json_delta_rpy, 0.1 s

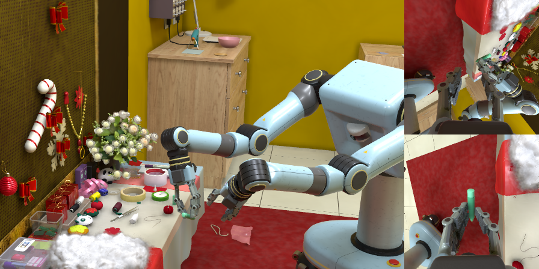R 763 -104 110, -1 39 -92, 64 -71 -30, 14. L 756 24 181, -9 -72 -69, 59 -60 55, 44. Camera 1718 1274 883, -56 -78 -30, -82 57 4

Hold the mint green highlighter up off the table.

{"right": {"position": {"x": -1.7, "y": 3.9, "z": -1.3}, "rotation": {"roll": 0.3, "pitch": -1.1, "yaw": 4.2}, "grip": 0.00}}
